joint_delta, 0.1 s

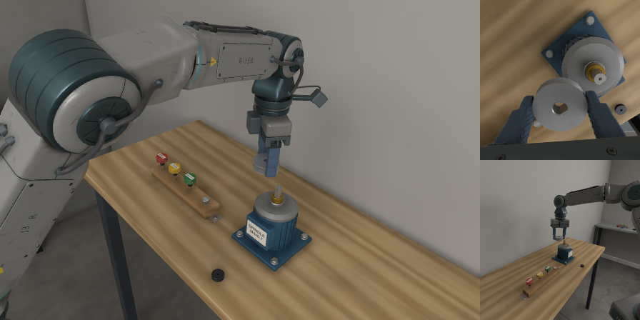R joints 85 30 38 77 -18 78 -139, 335 -482 1039, 2 -1 -100, -100 -3 -2, 55. Torso joints 429. Base. Camera -243 -315 1437, 82 -16 -55, -15 -99 5

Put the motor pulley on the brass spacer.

R547490500520501490424490 B500500500
